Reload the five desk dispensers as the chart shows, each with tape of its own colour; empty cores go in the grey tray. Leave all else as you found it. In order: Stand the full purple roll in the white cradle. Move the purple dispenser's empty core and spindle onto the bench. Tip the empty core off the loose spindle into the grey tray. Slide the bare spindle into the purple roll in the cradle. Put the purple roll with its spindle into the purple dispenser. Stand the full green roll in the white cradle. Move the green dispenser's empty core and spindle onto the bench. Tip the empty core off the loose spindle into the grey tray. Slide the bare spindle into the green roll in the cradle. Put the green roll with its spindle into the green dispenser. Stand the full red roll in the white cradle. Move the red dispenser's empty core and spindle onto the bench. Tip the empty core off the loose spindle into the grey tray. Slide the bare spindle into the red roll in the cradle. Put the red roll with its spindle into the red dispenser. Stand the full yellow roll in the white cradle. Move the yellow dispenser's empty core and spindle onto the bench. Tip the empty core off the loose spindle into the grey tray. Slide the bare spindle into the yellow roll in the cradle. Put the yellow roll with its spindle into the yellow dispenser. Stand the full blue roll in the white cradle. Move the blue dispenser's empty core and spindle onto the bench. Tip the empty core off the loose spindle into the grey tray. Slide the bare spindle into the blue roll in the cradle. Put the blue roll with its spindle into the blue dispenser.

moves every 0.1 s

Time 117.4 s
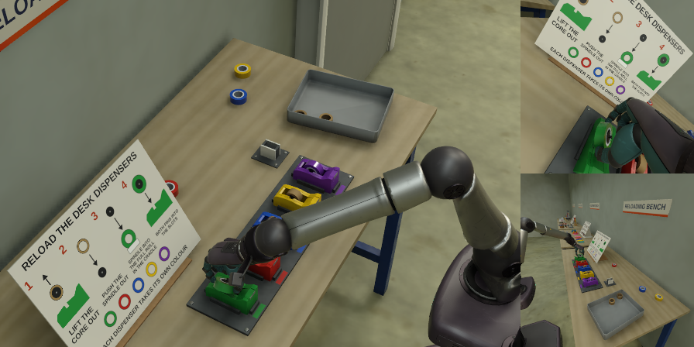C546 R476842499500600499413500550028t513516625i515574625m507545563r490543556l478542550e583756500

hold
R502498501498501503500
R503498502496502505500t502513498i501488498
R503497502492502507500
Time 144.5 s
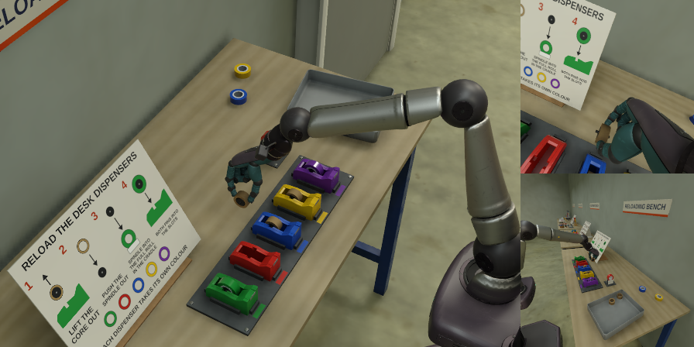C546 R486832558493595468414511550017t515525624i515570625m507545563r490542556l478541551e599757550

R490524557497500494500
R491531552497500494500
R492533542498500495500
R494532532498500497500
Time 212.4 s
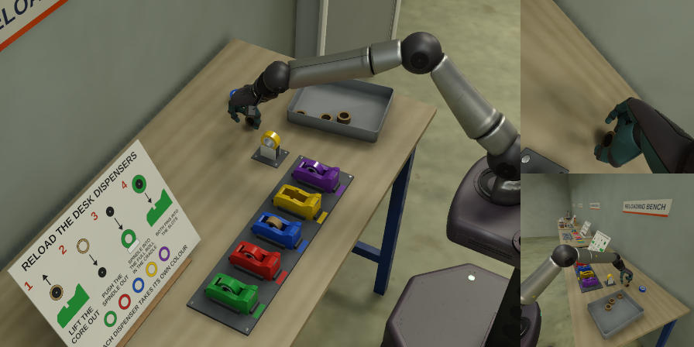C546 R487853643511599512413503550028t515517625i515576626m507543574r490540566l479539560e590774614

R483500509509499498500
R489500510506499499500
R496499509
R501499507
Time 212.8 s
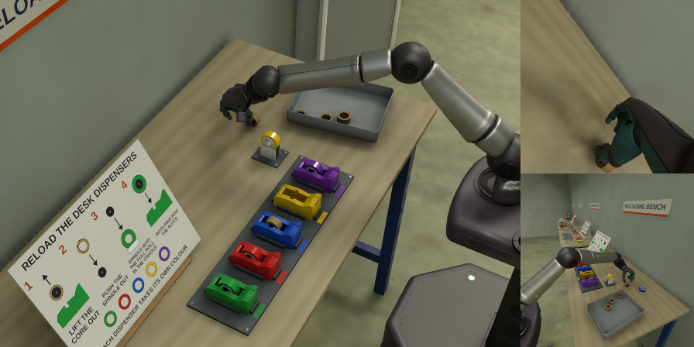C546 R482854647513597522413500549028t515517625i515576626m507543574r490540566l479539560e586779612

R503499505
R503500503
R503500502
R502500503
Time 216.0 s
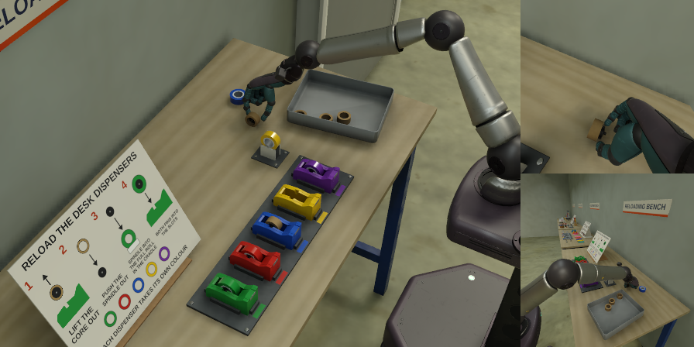C546 R494854653483594471413500550018t515524624i515570625m507543574r490540566l479539560e610776640

Rt500501500i500499500m499500500r499500500l500500499
R500499498t500504500i500496500m500500498r500500499l500500499
Rt500500501i500501500m500500501r500500501l500500501
Rt500503500i500497500m500500499r500500498l500500499
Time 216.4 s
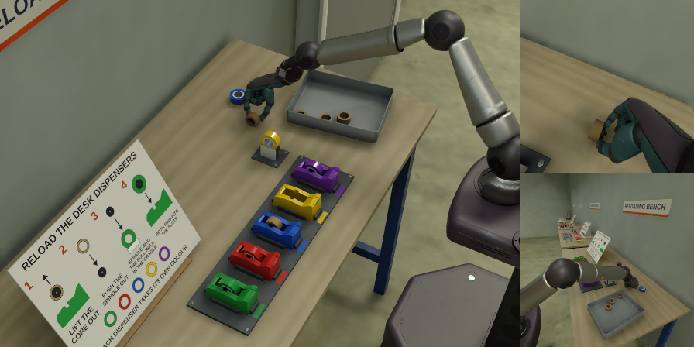C546 R494854653482594471414500550014t515527624i516568625m506543573r490540565l478539559e610775640

Rt500498500i500501500m500500502r500500501l500500501
Rt500504500i500497501
Ri500497500
Ri500496500
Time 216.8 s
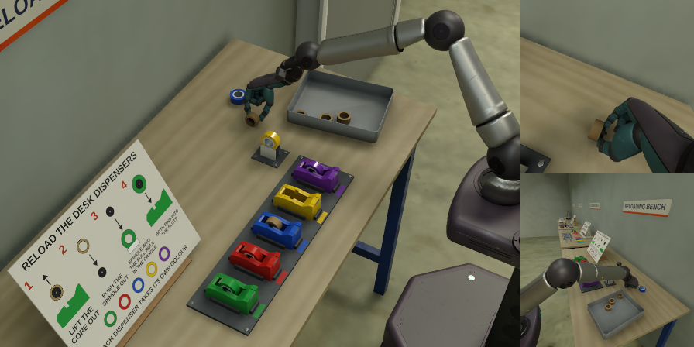C546 R494854653482594471414500550011t515529624i516566626m506543574r490540566l478539560e610775640

Rt500499500i500499500
Rt500504499i500495499m500500499r500500499l501500499
Rm500500497r500500497l501500497
Rt500505499
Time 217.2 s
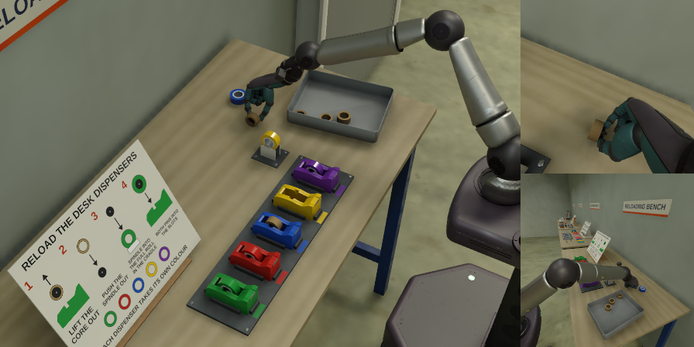C546 R494854653482594471414500550010t515529624i515565625m506543572r490540564l479539558e610775640

Rm500500497r500500497
Rm500500497r500501498l500501498
Rt501505499i501495499r500501498
Rm500500498l500501498
Rm500501498r499501498
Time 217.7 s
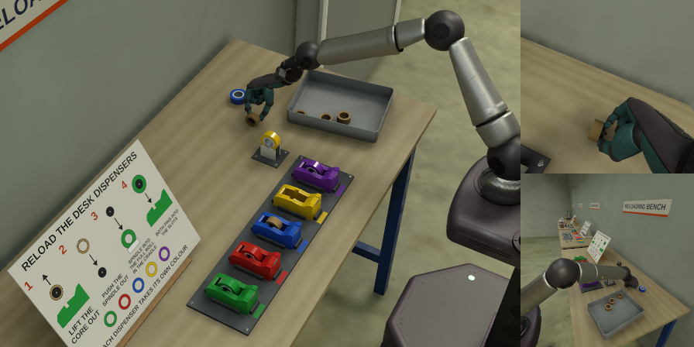C546 R494854653482594471414500550010t515529624i516565625m507543569r490541561l479540555e610775640

hold
hold
R501500499
hold
hold
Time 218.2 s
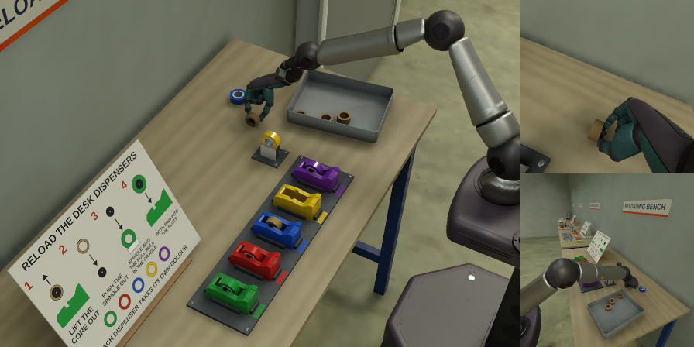C546 R494855653482594471414499550010t515529624i516565625m507544568r490541560l478540554e610775640

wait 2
R502499500
hold
Rt500504499i500497499
Rt500501500i500499500
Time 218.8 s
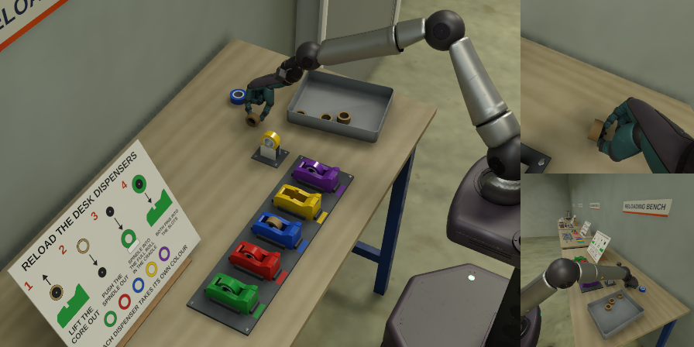C546 R494855653482594471414500550010t515529624i515565625m507544568r490541560l478540554e610775640

Rt500499500i500501500
Rt500496500i500503500
Ri500503500
Rt500497500i500503500
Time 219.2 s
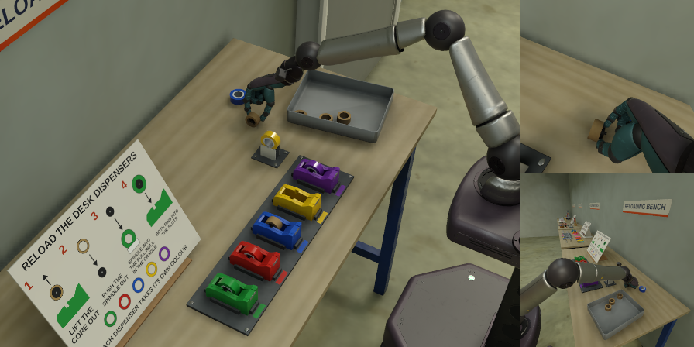C546 R494854653482594471414500550015t515526624i516568626m507544568r490541560l478540554e610775640

Rm500500502r500500502l500500502
Rm500499504
Rm500499505
Rr500500502l500500502
Rr500500502
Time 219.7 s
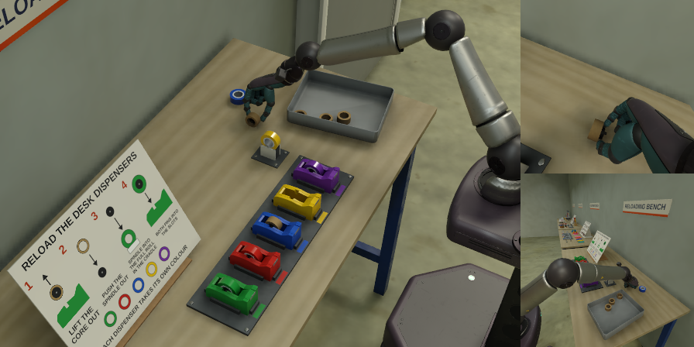C546 R494854653482594471414500550016t515525624i516569626m507543572r490541563l478540557e610775640

Rm500500502r500500502
Rr500500502l500500501
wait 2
R501499500500497500500r500499501l501499501
R500499499500494500500
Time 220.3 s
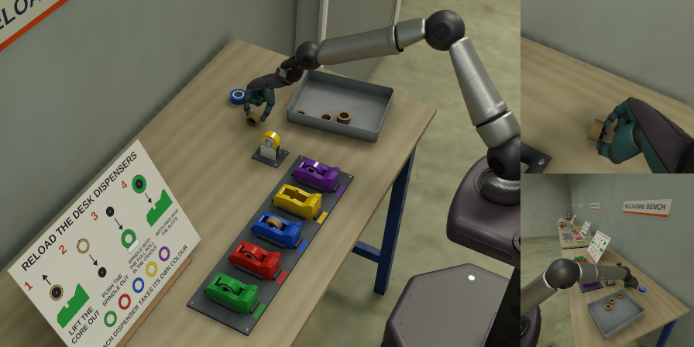C546 R494854653483594470413500549016t515525624i516569626m507543574r490541565l478540559e610776640

hold
R500500498
R501499499500499500500
R501499499
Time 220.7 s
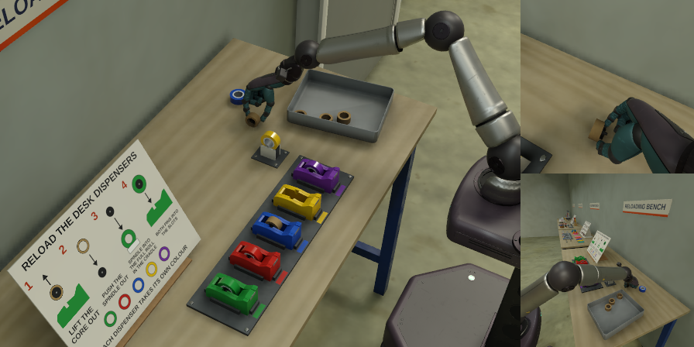C546 R494855652484594470411500545016t515525624i516569626m507543574r490540566l479539559e610777642

Rt500505500i499495500
hold
Rt500505500i500494500
Rt500505500i501493500
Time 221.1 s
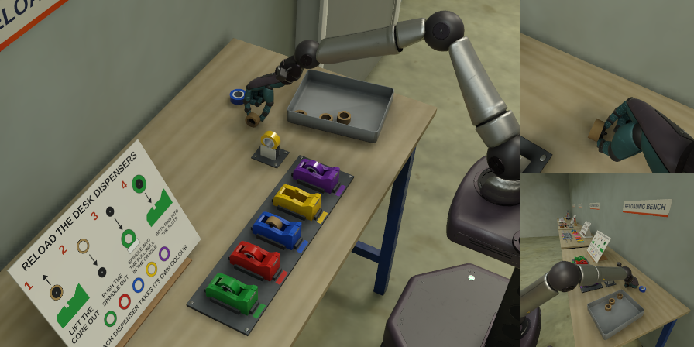C546 R494854652484594470411500545011t515529625i515565626m507543574r490540566l479539559e610777642

Rt501504499i501495499
Rt501505498i501494498m500500497r500500497l500500498
hold
Rm500500497r500500497l501500497
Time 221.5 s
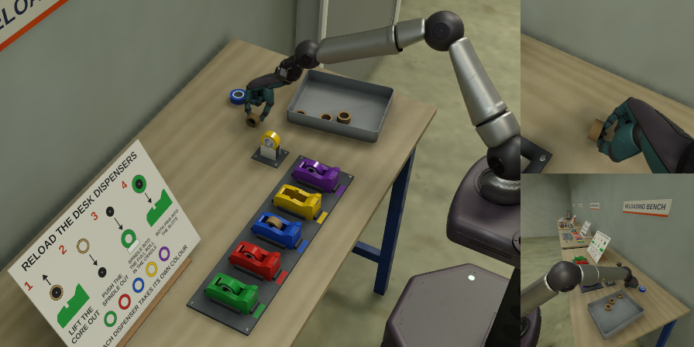C546 R494854652484594470411500545010t515529624i515564626m507543572r490540563l478539557e610777642

Rt500505499i500496499m500500497r500500497
Rm500500497l501501498
hold
Rm500501498r500501498l500501499
R501495500498500501500t501507498i501494498m500501498l500500499
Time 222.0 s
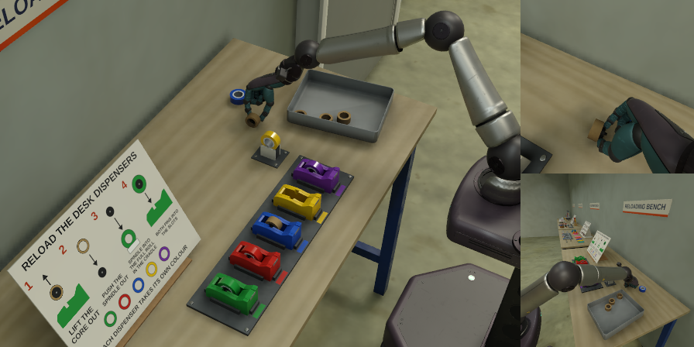C546 R494854652484594470411500545010t515529624i515564626m507544568r490541561l479540555e610777642

R502488501494500503500i501493498m500501498r500501498l500500498
R507477504492501503500t501508498m500500498r500501498
R516468507493501503500m500500498l500501498
R526459511496502502500
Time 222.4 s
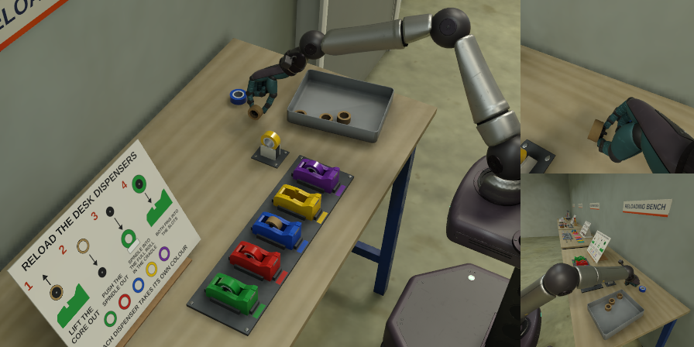C546 R497847653481591463411500546010t515529624i515564625m507544566r490542558l478541553e615777644

R535454514499503501500
R544456518500504499500
R552465521501505499500
R559480523501505499500
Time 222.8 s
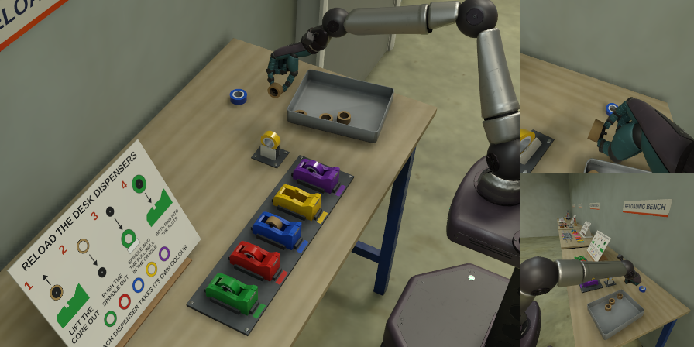C546 R512833660479591464414500551010t515529624i515564625m507544565r490542558l478541552e629767642

R562495525501504499500e550485497
R562509525502504498500e546491499
R559521524503504498500
R548527518507503496500
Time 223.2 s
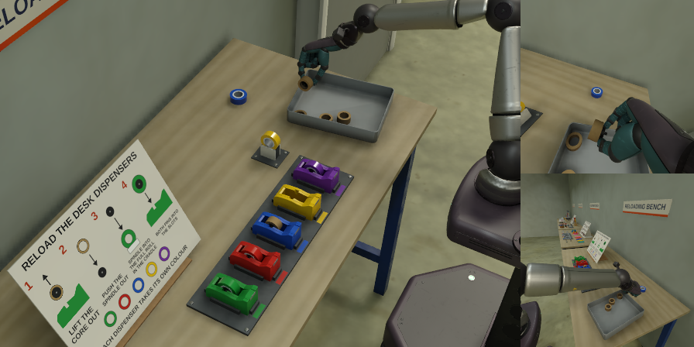C546 R531835668479592467416500555010t515529624i515564625m507544565r490542558l478541552e645763640

R531528510512502493500
R514525502517501490500
R504521497520501488500
R500517495521500488500
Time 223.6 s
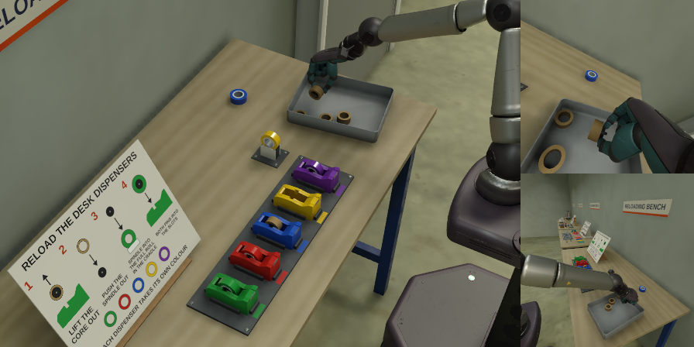C546 R539846671490599487418499557010t515529624i515564625m507544565r490542558l478541552e643758633

R499513495522500488500
R498509495522500488500
R498504494521500488500
R498499495519500490500
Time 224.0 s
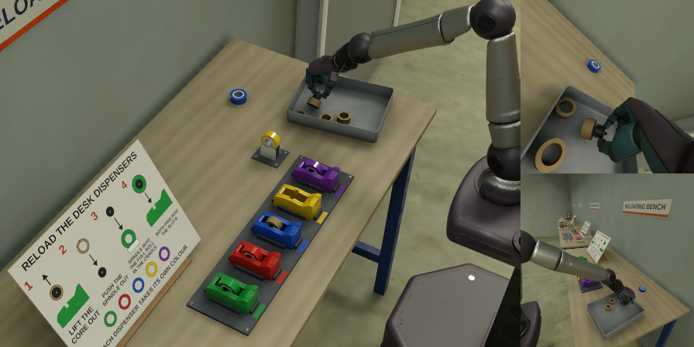C546 R539849670504599512417497556010t515529624i515564625m507544565r490542558l478541552e630752619

R499497497517500491500
R501494501513500493500
R504492505509500495500
R506490509
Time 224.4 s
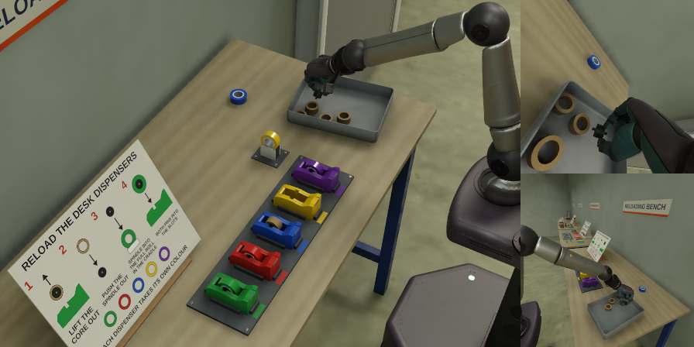C546 R539848671512596526417495555010t515529624i515564625m507544565r490542558l478541552e625751611

R506490509503500499500
R505492508502500499500
hold
hold
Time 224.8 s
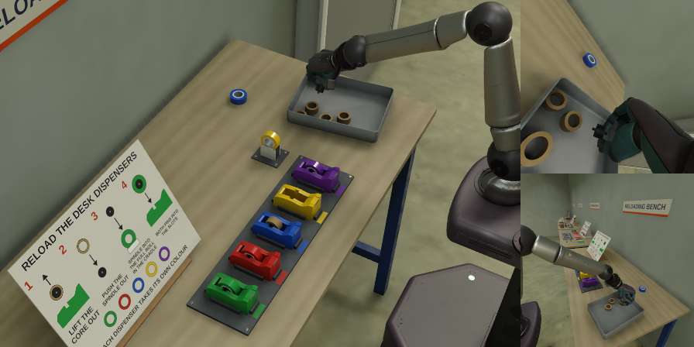C546 R541845673513595528417495555010t515529624i515564625m507544565r490542558l478541552e626750610

hold
R500487497
R496474492498500501500
R487466479495500503500
R479468466492500504500
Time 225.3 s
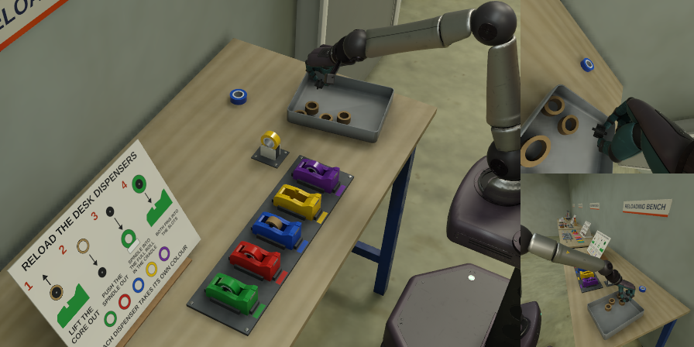C546 R539838671512596527417495555010t515529624i515564625m507544565r490542558l478541552e629749609

R471475455490499505500
R467482451489499506500e498500500
R466491449489499506500
R467500449489499506500
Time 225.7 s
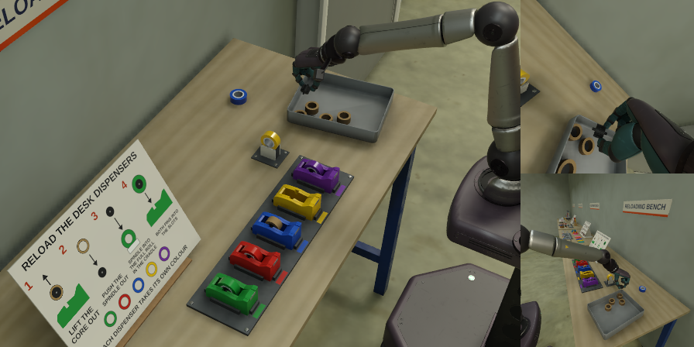C546 R527831654505599515417496555010t515529624i515564625m507544565r490542558l478541552e628749608

R468510450489499506500
R469518452489499506500
R473523458490500505500
R477524465491500504500
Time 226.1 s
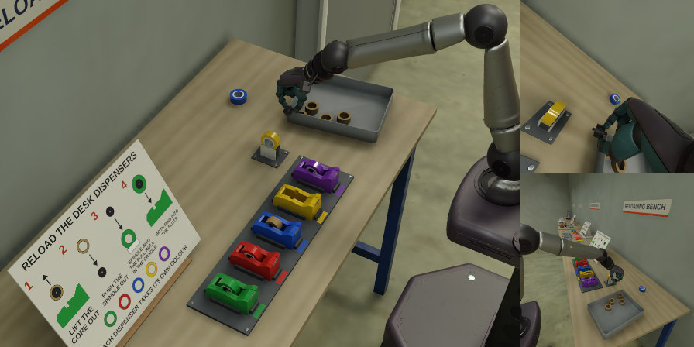C546 R516837637499600502416498555010t515529624i515564625m507544565r490542558l478541552e622751608

R483520472494500503500
R487515477
R490509482
R493506485499500501500
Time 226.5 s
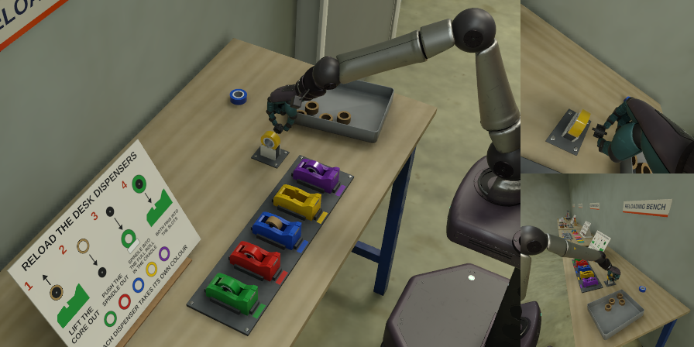C546 R510842629496600497416499555010t515529624i515564625m507544565r490542558l478541552e616753608

R496503491
R499501496
hold
hold
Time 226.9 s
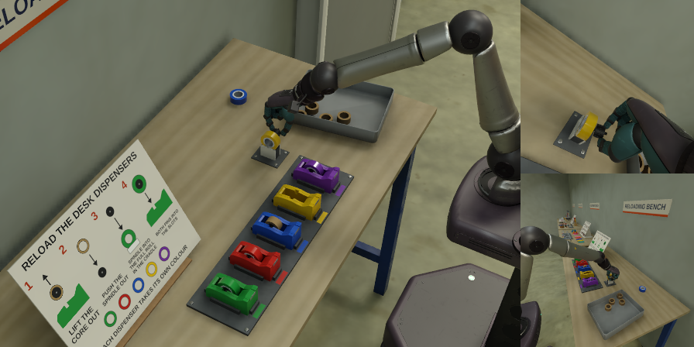C546 R509844626496600496416499555010t515529624i515564625m507544565r490542558l478541552e615754607

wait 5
R500499498
R499499497
R498500495
R498500496
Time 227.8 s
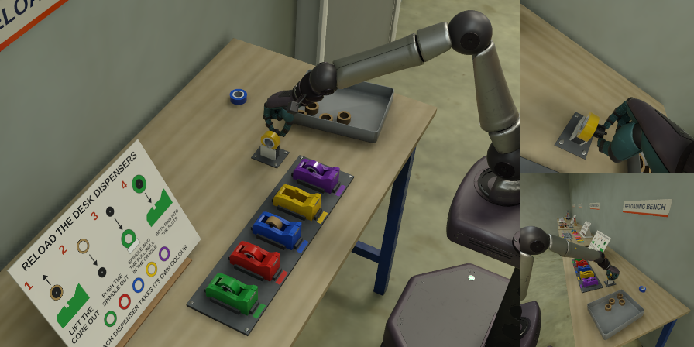C546 R508844625496600496416499555010t515529624i515564625m507544565r490542558l478541552e615754607

R499499496
R500498497
R500497498
R501495499
